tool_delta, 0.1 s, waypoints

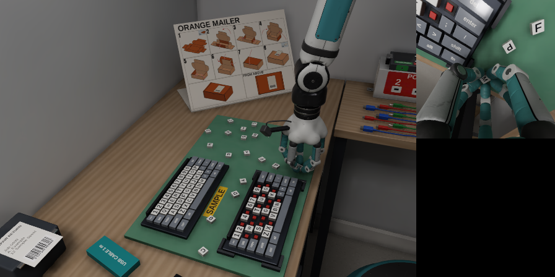R 214 585 746, 0 100 0, 69 0 72, 17, tips 0 -17 146, 15 -5 146, 10 13 147, -10 13 146, -15 -5 146. Camera 625, -2 55 83, 100 4 0

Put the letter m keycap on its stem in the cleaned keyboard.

R495473481500500491498t500501500i500500500m499500500r501500500l500500500
